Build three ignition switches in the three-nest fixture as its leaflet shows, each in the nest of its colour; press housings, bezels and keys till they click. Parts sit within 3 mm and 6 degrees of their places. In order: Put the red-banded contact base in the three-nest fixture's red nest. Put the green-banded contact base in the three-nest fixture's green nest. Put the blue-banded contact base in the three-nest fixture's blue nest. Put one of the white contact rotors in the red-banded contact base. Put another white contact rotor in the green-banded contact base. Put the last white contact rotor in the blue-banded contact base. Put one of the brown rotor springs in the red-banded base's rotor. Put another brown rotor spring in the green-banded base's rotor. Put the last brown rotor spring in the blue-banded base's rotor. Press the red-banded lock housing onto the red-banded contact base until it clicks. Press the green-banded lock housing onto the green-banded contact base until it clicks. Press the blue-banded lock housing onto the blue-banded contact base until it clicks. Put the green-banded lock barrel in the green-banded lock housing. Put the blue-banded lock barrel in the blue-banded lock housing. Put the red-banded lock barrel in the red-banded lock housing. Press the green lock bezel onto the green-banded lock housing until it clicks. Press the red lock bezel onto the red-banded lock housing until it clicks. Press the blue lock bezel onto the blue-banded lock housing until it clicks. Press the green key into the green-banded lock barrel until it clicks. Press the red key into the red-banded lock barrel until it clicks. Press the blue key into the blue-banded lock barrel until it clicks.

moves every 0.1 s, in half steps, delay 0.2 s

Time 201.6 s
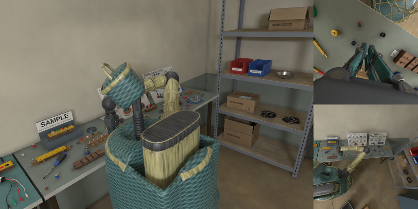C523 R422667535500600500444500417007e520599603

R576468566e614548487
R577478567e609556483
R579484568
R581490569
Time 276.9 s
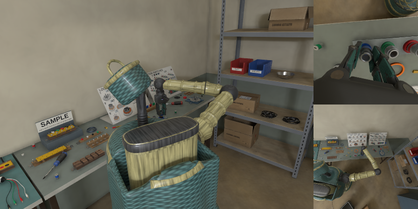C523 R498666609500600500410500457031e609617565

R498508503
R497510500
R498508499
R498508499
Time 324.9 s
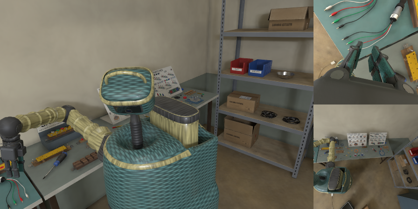C523 R327651441480598499494500600028e345634555

B477500500
B471500500
B465500500
B460500500
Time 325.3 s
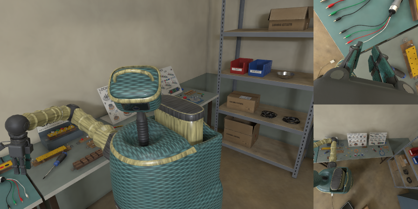C523 R335651447480598499494500600028e353634561

B454500500
B449500501
B445500501
B442500500
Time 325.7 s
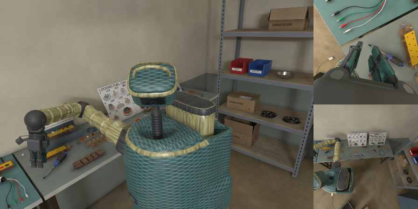C523 R351651459480598499494500600028e369634573

B438500500
B434500501
B432500501
B430500501
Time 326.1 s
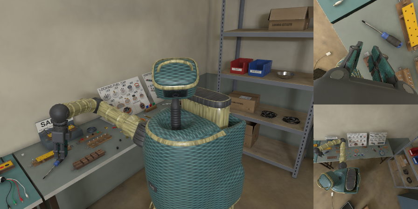C523 R372651475479598498493500600028e390634589

B429500500
B428500500
B428500501
B429500501
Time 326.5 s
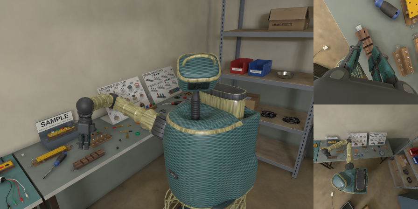C523 R398651494479598498493500600028e415634608

B430500501
B431500500
B434500500
B437500501
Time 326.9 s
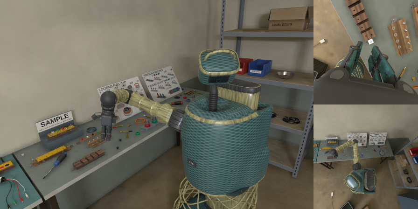C523 R423651513479598498493500600028e440634626

B439500501
B443500500
B448500500
B452500501
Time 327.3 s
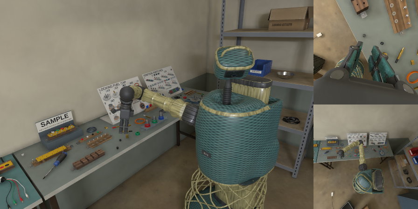C523 R444650529479598498493500600028e461634642

B458500500
B463500500
B468500500
B474500500
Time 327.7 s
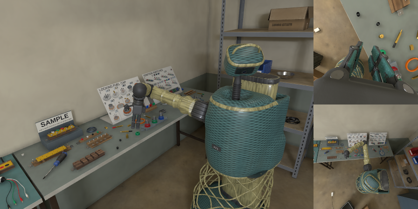C523 R458650539479598498493500600028e473634651

B481500500
B487500500
B494500500
B498500498
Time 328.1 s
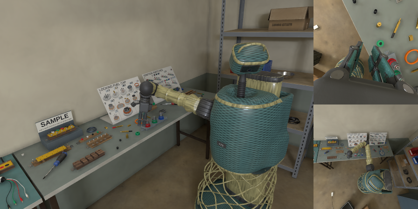C523 R466650545479598498493500600028e483634659

B500500492
B501500483
B501500474
R502498501 B500500467
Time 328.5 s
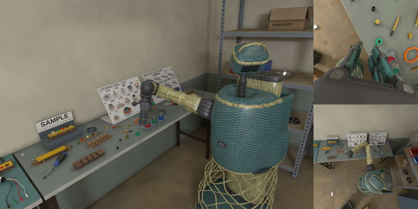C523 R467651548479598499495500600028e485634661

B500500460
R502498501 B501500452
B501500445
R502500501 B500500439
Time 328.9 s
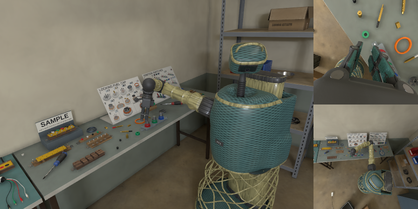C523 R469650566479598501506500600028e498634674

B500500433
B500500430
B500500426
B500500422
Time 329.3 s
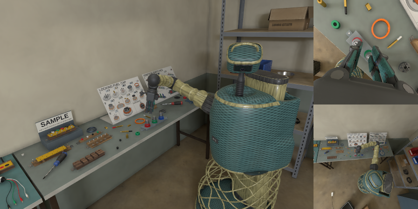C523 R478650595480598505525500597028e526634695

R502498501 B500500421
B500500419
B500500419
B500500419
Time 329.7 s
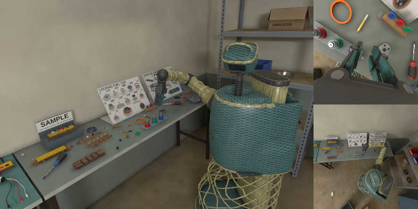C523 R497650628482598509547500588028e567634713

B500500420
B500500423
B500500427
B500500430
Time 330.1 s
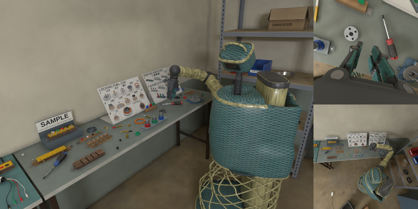C523 R524650657484598514567500574028e613634722

B500500435
B500500440
R497500498 B500500447
B500500453
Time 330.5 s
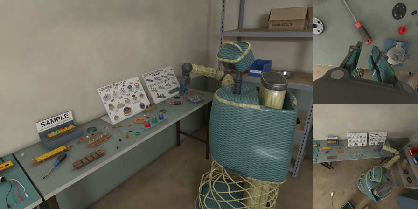C523 R554650677488598517582500557028e661634719

B500500461
B500500469
R497498498 B500500476
B500500485
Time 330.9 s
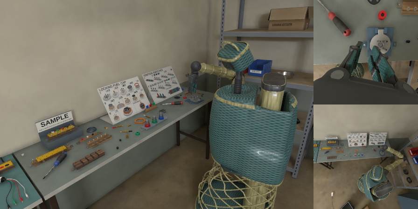C523 R572651684490598518589500546028e684634713

R497500498 B500500493
hold
hold
R493486492500500500518
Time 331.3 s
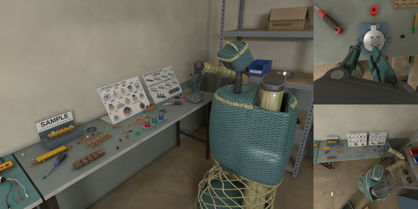C523 R576651685491598518590500543028e688634711

R481472481
R461468462498498499500
R444474441
R429482428498498499500
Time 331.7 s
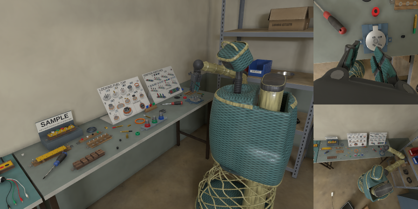C523 R573647683491598518590500543046e685631712

R424490421497496498500
R421494422497496498500e388446514
R424498421496496499500
R424500421496496499500
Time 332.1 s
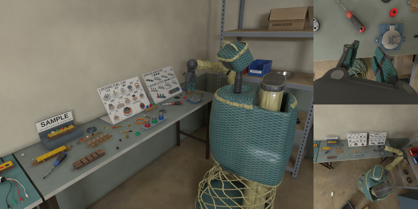C523 R556643665492598517589499546046e658615717

R424500421496494499500
R421500422496494499500e388458490
R422500420496494499500e385464485
R424500421496494499500e387466479
